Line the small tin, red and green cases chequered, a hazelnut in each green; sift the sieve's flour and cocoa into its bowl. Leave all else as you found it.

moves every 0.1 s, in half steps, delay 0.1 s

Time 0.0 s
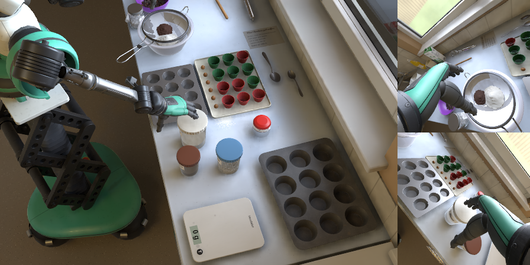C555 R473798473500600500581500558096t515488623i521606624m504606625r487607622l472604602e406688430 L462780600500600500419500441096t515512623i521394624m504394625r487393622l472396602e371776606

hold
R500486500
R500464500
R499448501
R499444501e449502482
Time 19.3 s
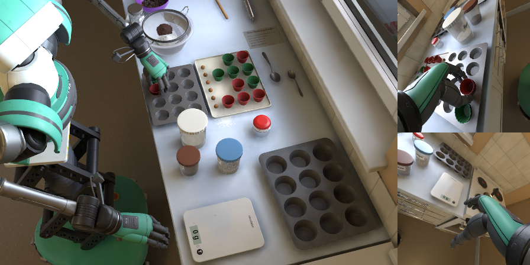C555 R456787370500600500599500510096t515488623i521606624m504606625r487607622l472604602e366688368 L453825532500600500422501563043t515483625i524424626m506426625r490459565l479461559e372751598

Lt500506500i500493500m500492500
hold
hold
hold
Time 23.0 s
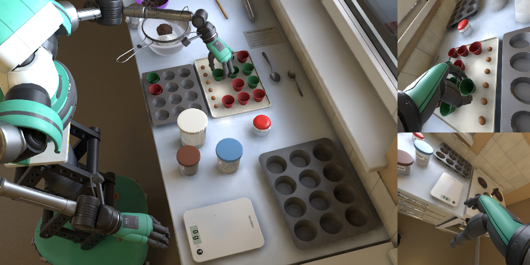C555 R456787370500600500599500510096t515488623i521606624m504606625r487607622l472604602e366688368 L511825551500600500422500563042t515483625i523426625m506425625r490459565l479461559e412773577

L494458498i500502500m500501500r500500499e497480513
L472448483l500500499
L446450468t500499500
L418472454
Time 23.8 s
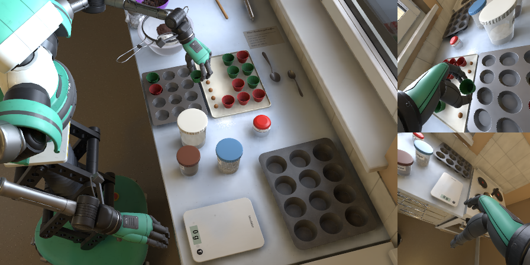C555 R456787370500600501599500510096t515488623i521606624m504606625r487607622l472604602e366687368 L486815536500600501422500563039t515481624i524427625m506426625r490459565l479461558e394767590

L398500440i500499500
L400502441499500501500i500502500
L404506442
L418514451
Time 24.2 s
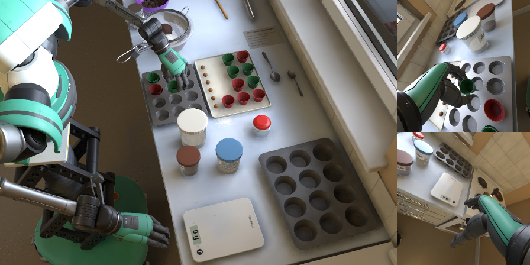C555 R456787370500600501599500510096t515488623i521606624m504606625r487607622l472604602e366687368 L465815523500600500422500563039t515481624i524427625m506426625r490459565l479461558e384762594

L437518463i500501500
L463516478
L485508490i500498500r500500501
Li500501500l500500501
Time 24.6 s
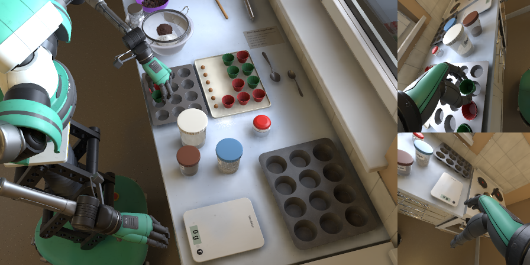C555 R456787370500600501599500510096t515488623i521606624m504606625r487607622l472604602e366687368 L456818518500600500422500563039t515481624i524427626m506426625r490459565l479461558e381762595

Li500499500
Li500502500
hold
hold
L500514500
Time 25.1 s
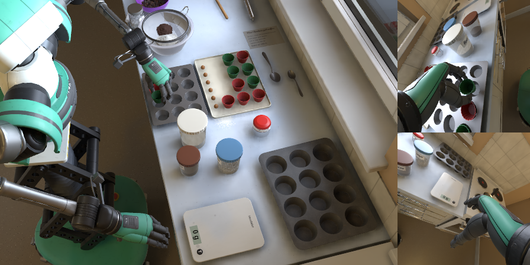C555 R456787370500600500599500510096t515488623i521606624m504606625r487607622l472604602e366687368 L456818518500600500422500563039t515481624i524428626m506426625r490459565l479461559e381762595

L501528501
L500532500m500501500e504506498
L500526500
L500516500t500501500i500498500m500498500
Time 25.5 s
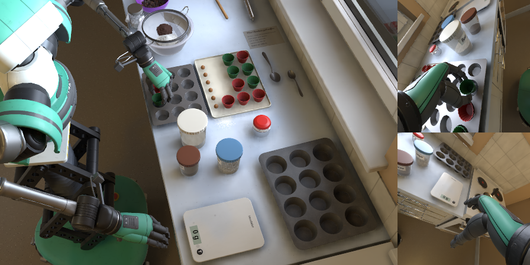C555 R456787370500600500599500510096t515488623i521606624m504606625r487607622l472604602e366688368 L456824518500600500422500563039t515481624i524428626m506427625r490459565l479461559e381763595

L500508500t500505500i500494500m500494500
Lt500507500i500491500m500492500
Li500492500
hold
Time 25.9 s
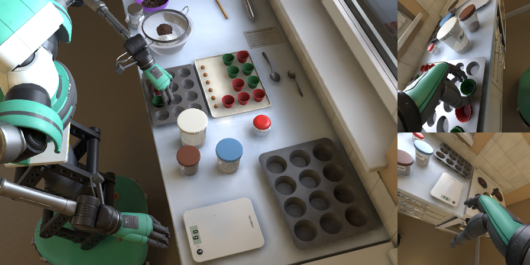C555 R456787370500600500599500510096t515488623i521606624m504606625r487607622l472604602e366688368 L457825518500600500422500563050t515486624i524421626m506420625r490459565l479461559e381764595

hold
Lm500499500
L500498500
L503486500
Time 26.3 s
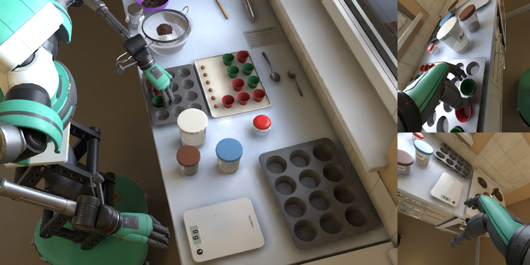C555 R456787370500600500599500510096t515488623i521606624m504606625r487607622l472604602e366688368 L457825518500600500422500563055t515488624i524418626m506418625r490459565l479461559e381764595

L508468499t500501500i500499500m500499500
L538468499t500502500
L574478498m500499500
L599490500t500501500
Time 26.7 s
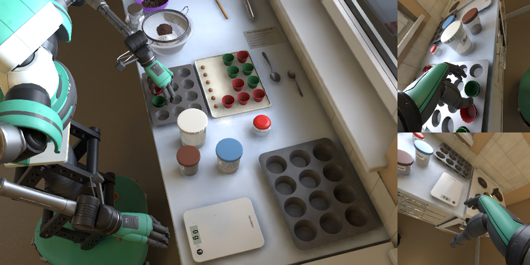C555 R456787370500600500599500510096t515488623i521606624m504606625r487607622l472604602e366688368 L462820518500600500422500563057t515489624i524417626m506417625r490459565l479461559e386766593

L608498499
L609500497
L606500498
L606500498
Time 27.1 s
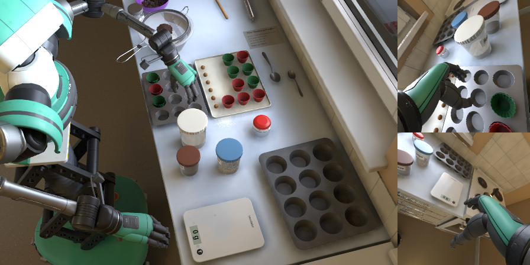C555 R456787370500600500599500510096t515488623i521606624m504606625r487607622l472604602e366688368 L484819517499600500422499563058t515490624i524417626m506417625r490459565l479461559e402774584

L608502499
L608502499
L606502500
L594500500e560488444
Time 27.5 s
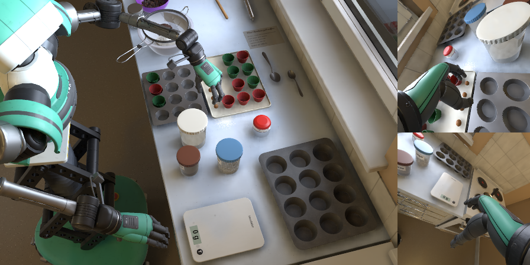C555 R456787370500600500599500510096t515488623i521606624m504606625r487607622l472604602e366688368 L506820517499600500422499563058t515490624i524417626m506417625r490459565l479461559e417776571

L575500500
L548500500
L521502503
hold
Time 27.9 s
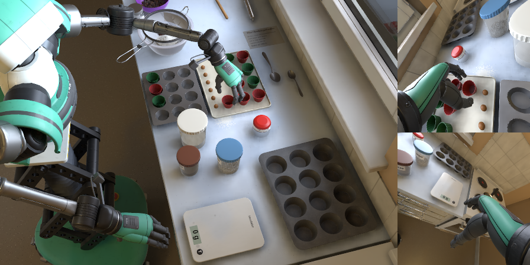C555 R456787370500600500599500510096t515488623i521606624m504606625r487607622l472604602e366688368 L519820517499600500422499563058t515490624i524417626m506417625r490459566l479461559e424773563

L501500501500498497500
L500500500
hold
hold
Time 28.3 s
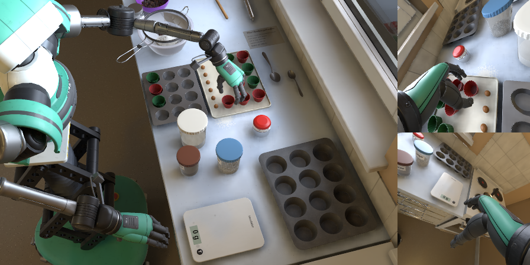C555 R456787370500600500599500510096t515488623i521606624m504606625r487607622l472604602e366688368 L520820517500600500422500562058t515490624i524417626m506417625r490459565l479461559e424773564

L500508500
L499518501
L499524501
L500524500t500497500i500502500m500503500
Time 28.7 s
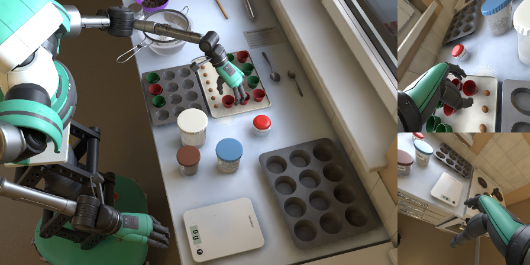C555 R456787370500600501599500510096t515488623i521606624m504606625r487607622l472604602e366688368 L520823517500600500422500562058t515490624i524417626m506417625r490459566l479461559e424775563

L500518500t500494500i500505500m500505500
Lm500505500
L500502500t500495500i500505500m500505500
Lt500496500i500504500m500504500
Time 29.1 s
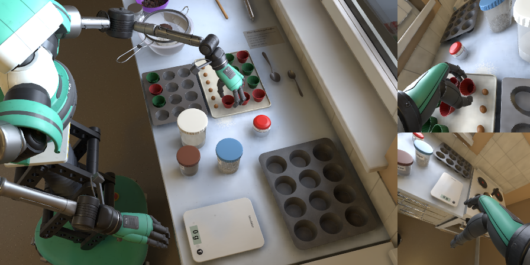C555 R456787370500600501599500510096t515488623i521606624m504606625r487607622l472604602e366688368 L520825517500600500422500562047t515484624i524422626m506422625r490459566l479461559e424775563

Lt500499500i500501500m500501500
Lt500499500i500501500m500501500
L500494500i500501500
L500478500i500502500m500501500
L496460499m500501500r500500499l500500499
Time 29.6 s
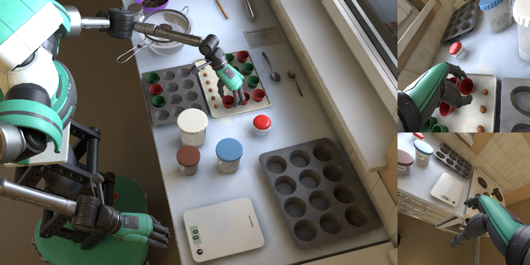C555 R456787370500600501599500510096t515488623i521606624m504606625r487607622l472604602e366688368 L520825517500600500422500562043t515482624i524424626m506425625r490459566l479461559e424775563

L471450493t500499500m500501500
L442450487
L415468481i500501500
L398488477t500498500e445500556
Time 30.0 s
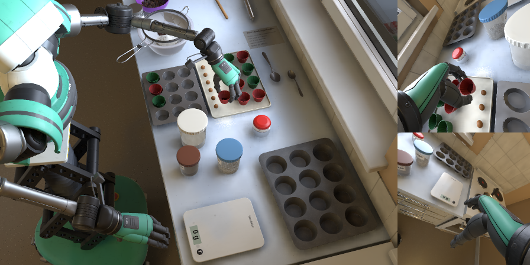C555 R456787370500600501599500510096t515488623i521606624m504606625r487607622l472604602e366688368 L512815515501600500422501562042t515482624i524425626m506426625r490460565l478461558e418774571

L389500474i500502500m500501500
L388500473
L388500473500502503500m500501500
L389500474m500501500
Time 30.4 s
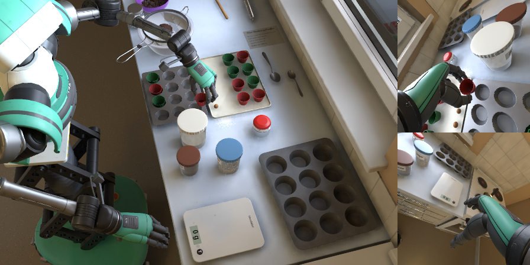C555 R456787370500600501599500510096t515488623i521606624m504606625r487607622l472604602e366688368 L490815510501600500422501562040t515481624i524426626m506427625r490460565l478461558e406774581

L391504473i500501500
L395508474
L409514479t500499500i500502500
L431520484m500501500
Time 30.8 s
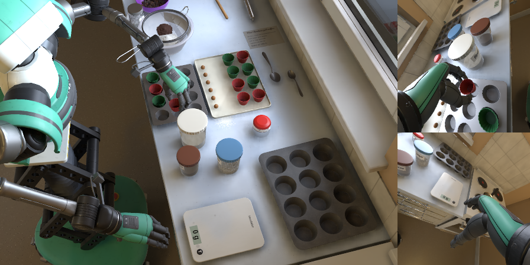C555 R456787370500600501599500510096t515488623i521606624m504606625r487607622l472604602e366688368 L468816504501600500422500563039t515481624i524427626m506427625r490460565l478461558e396773587

L461516490
L483508495
hold
Lt500498500
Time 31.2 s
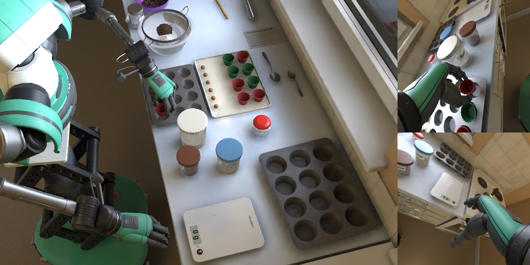C555 R456787370500600501599500510096t515488623i521606624m504606625r487607622l472604602e366687368 L460818503500600500422500563038t515481624i524428626m506428625r490460565l478461558e393773587

hold
Lr500500501
Ll501500501
hold
L500502500
L500514503
L500526506
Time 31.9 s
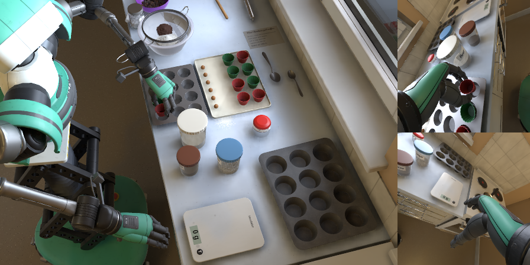C555 R456787370500600500599500510096t515488623i521606624m504606625r487607622l472604602e366687368 L460819503500600500422500563037t515480625i524428626m506428625r490460566l479461559e393774587

L499530504
L499528501
L500518500t500502500i500498500m500498500
L500508500t500506500i500494500m500493500
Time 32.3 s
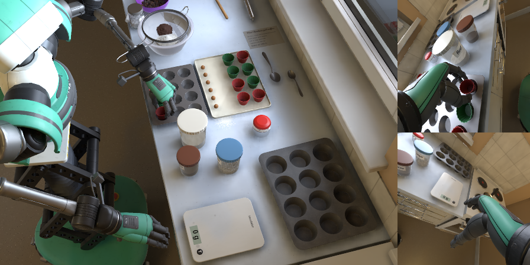C555 R456787370500600500599500510096t515488623i521606624m504606625r487607622l472604602e366687368 L460825503500600500422500563037t515480625i524428626m506428625r490460566l479461559e392775587

Lt500508500i500491500m500491500
L500500500m500492500
hold
hold
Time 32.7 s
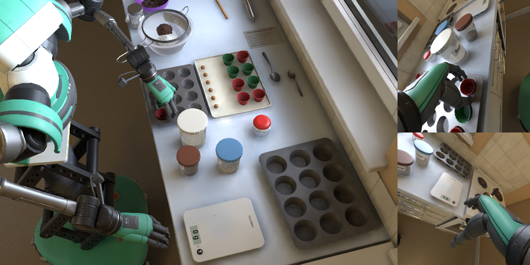C555 R456787370500600501599500510096t515488623i521606624m504606625r487607622l472604602e366687368 L460825503500600500422500563053t515487625i524419626m506419625r490460566l479461559e391775587

L504480501
L513464506t500502500i500498500m500499500
L544468523
L576482538m500499500
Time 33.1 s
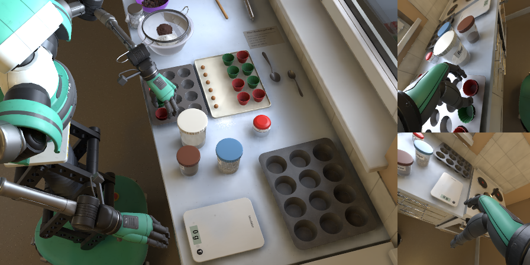C555 R456787370500600501599500510096t515488623i521606624m504606625r487607622l472604602e366687368 L462821504500600500422500563056t515489625i524418626m506418625r490460566l479461559e393773587

L595492547
L599498548e537496485
L599502551e540496482
L599500551
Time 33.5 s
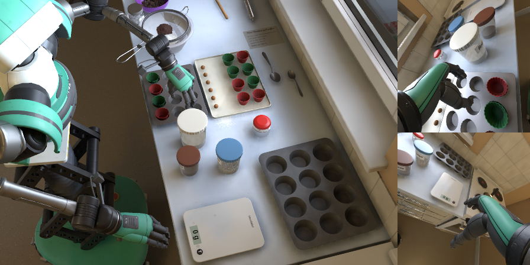C555 R456787370500600500599500510096t515488623i521606624m504606625r487607622l472604602e366687368 L482819514499600500422500563057t515489625i524417626m506417625r490460566l479461559e401773584

L598500549
L598500549
L598502549
L601502549
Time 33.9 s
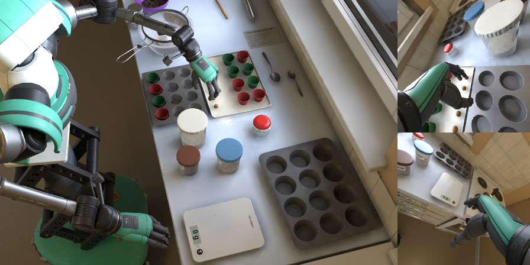C555 R456787370500600500599500510096t515488623i521606624m504606625r487607622l472604602e366687368 L502820524499600500422499563057t515489625i524417626m506417625r490460566l479461559e411773577

L601500549
L596500548
L583500542
L564500533
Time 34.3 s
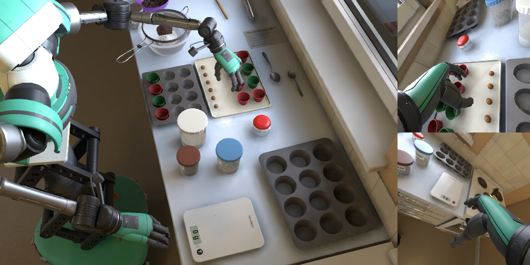C555 R456787370500600500599500510096t515488623i521606624m504606625r487607622l472604602e366687368 L522820534499600500422500563057t515489625i524417626m506417625r490460566l479461559e425770565

L538500520
L516500509
hold
hold
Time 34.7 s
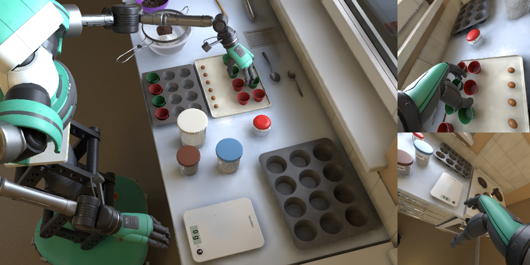C555 R456787370500600500599500510096t515488623i521606624m504606625r487607622l472604602e366687368 L529820538500600500422500563057t515489625i524417626m506417625r490460566l479461559e429768560

hold
hold
L501510499
L501518496
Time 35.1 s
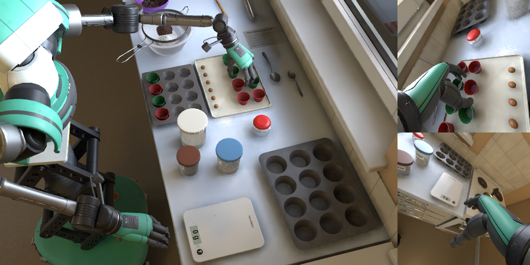C555 R456787370500600500599500510096t515488623i521606624m504606625r487607622l472604602e366687368 L529820538500600500422500563057t515489625i524417626m506417625r490460566l479461559e429768560

L501524496
L500524500t500497500i500502500m500503500
L500518500t500495500i500504500m500505500
Lm500505500
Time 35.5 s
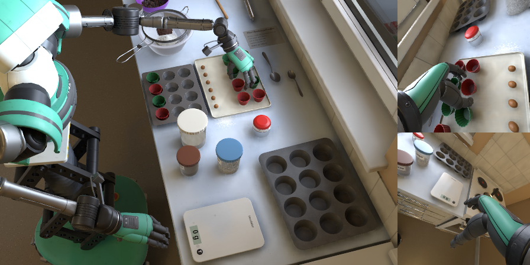C555 R456787370500600501599500510096t515488623i521606624m504606625r487607622l472604602e366687368 L530825538500600500422500563055t515488625i524418626m506418625r490460566l479461559e430769558

L500502500t500496500i500505500m500505500
Lt500496500i500505500m500504500
Lt500500499i500501500m501500500
Lt500499500i500502500m500501500
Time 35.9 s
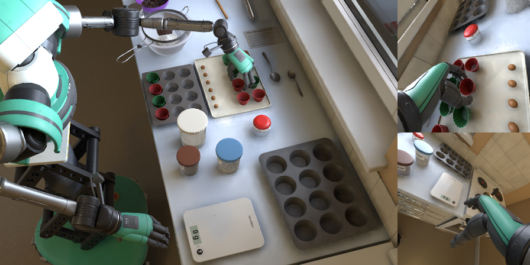C555 R456787370500600501599500510096t515488623i521606624m504606625r487607622l472604602e366687368 L530826538500600500422500563044t515483625i524424626m506424625r490460566l479461559e430770558

Lt500498500m500501500
L500494500t500499500i500503499m500501500
L500478500t500499500m500501500r500500499
L493460502t500499500i500503500m500501500l500500499
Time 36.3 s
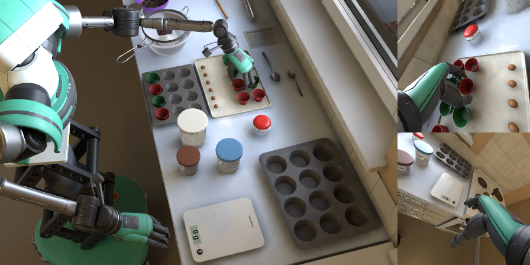C555 R456787370500600501599500510096t515488623i521606624m504606625r487607622l472604602e366687368 L530825537500600500422500563042t515483624i524426625m506425625r490460566l479461559e430769558

L473446506e472492550
L447450512499498499500e452498575
L418470518t500498500m500501500
L401490522499498501500
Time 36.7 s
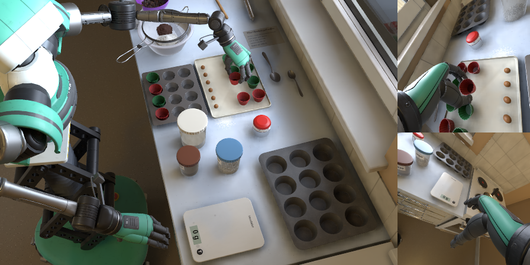C555 R456787370500600501599500510096t515488623i521606624m504606625r487607622l472604602e366688368 L523815539501600500422501562041t515482624i524427626m506426625r490460565l479461558e420769572

L395500522
L394500521499498501500i500502500m500501500
L395500519499498501500
L396500521499498501500
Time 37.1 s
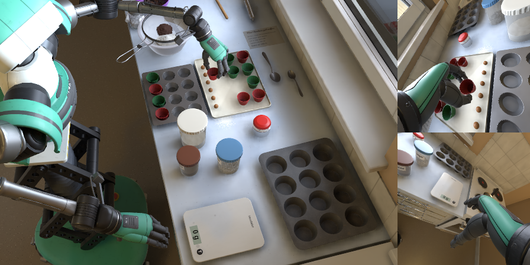C555 R456787370500600501599500510096t515488623i521606624m504606625r487607622l472604602e366688368 L501815543501600500421501561039t515481624i524428626m506427625r490460565l479461558e401768586

L395502522499498501500
L395502522499498501500
L396504521499498501500m500501500
L403506519499498501500t500499500
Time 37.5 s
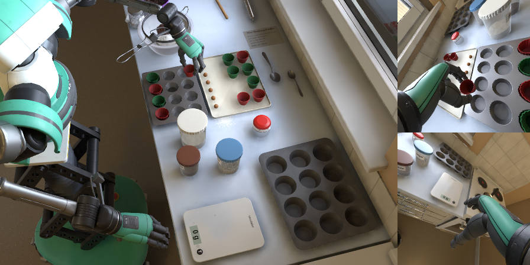C555 R456787370500600501599500510096t515488623i521606624m504606625r487607622l472604602e366688368 L479815547501600500420501560038t515481624i524429626m506427625r490460565l479461558e381758596

L420514518
L443518513l500500501
L469514508
L489506504t500499500
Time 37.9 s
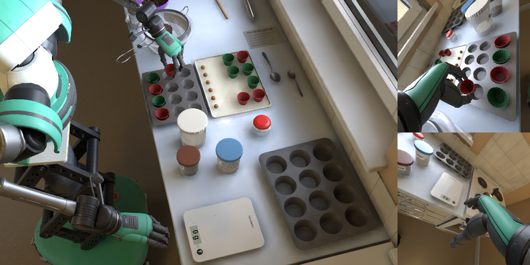C555 R456787370500600501599500510096t515488623i521606624m504606625r487607622l472604602e366688368 L464818550501600500419501559037t515481625i524429626m506428625r490460565l479461559e372747599

L497502500t500498500i499502500
hold
L500500500
hold
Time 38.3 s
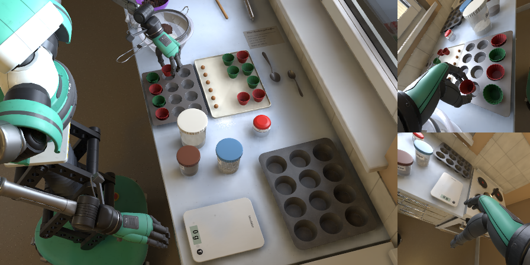C555 R456787370500600501599500510096t515488623i521606624m504606625r487607622l472604602e366688368 L464818550500600499420501559036t515480625i523430626m506428625r490460565l479461559e372747599

hold
L500514500
L500528500
L500532500
L500526500
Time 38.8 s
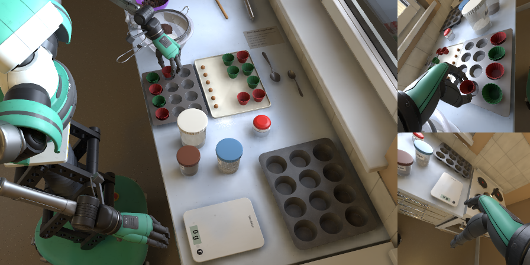C555 R456787370500600500599500510096t515488623i521606624m504606625r487607622l472604602e366688368 L464822550500600499420501559036t515480625i523430626m506428625r490460565l479461559e372749598

L499518501t500499500i500500499
Lt500501500i500499500m500499500
L500502500t500502500i500498500m500498500
Lt500503500i500498500m500497500
